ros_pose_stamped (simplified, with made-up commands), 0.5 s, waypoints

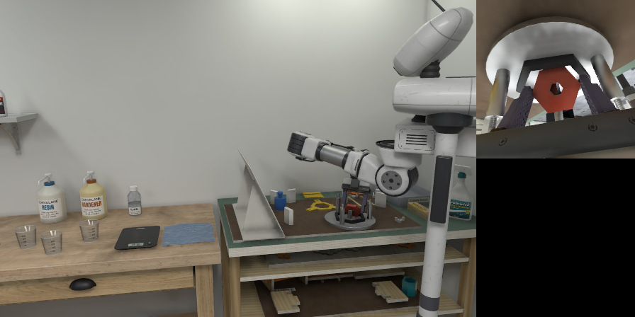R 434 -283 886, 1 51 -86, -100 2 0, 69. Base. Camera 89 1214 1416, 50 -84 -21, -86 -51 -3
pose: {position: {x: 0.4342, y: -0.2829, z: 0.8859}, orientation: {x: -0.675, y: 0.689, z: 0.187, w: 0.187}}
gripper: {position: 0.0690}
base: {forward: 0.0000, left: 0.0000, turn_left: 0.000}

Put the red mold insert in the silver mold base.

pose: {position: {x: 0.4351, y: -0.2794, z: 0.9138}, orientation: {x: -0.602, y: 0.773, z: 0.177, w: 0.092}}
gripper: {position: 0.0632}
base: {forward: 0.0001, left: 0.0001, turn_left: 0.000}
